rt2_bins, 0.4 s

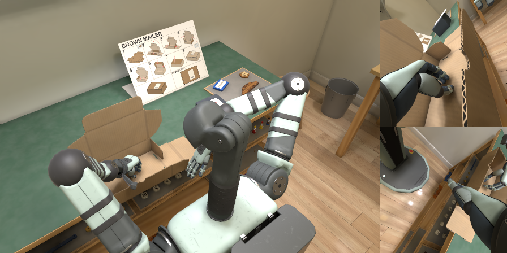R 294 -191 864, -10 -46 -88, 18 87 -47, 25, tips 47 87 62, 22 121 81, 3 129 86, -15 122 82. L 459 35 818, 8 -15 -98, -51 85 -17, 15, tips 13 -26 104, 18 -53 105, 4 -53 105, -11 -53 102. Base. Camera -223 311 1753, 57 -44 -70, -61 -79 1

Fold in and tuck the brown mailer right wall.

0 158 122 130 127 132 135 175 128 128 128 128 128 128 128 128 128 128 128 128 128 128 128 128 128 128 152 128 128 128 128 128 128 128 128 128 128 128 128 128 128 128
